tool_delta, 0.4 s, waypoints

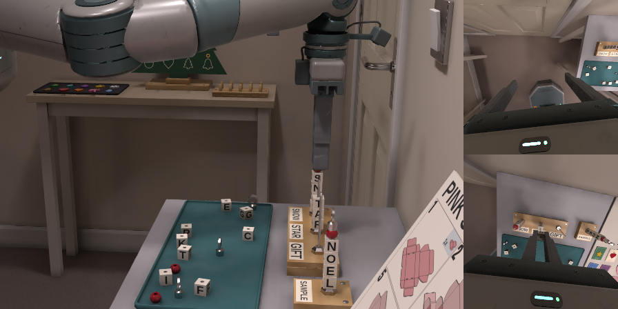R 143 317 1005, 0 100 0, -6 0 -100, 17. L 80 154 1448, 0 100 0, 9 0 -100, 128. Camera 468, 0 29 96, 100 0 0

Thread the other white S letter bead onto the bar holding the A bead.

R500500509500500500483 L500500500500500500500
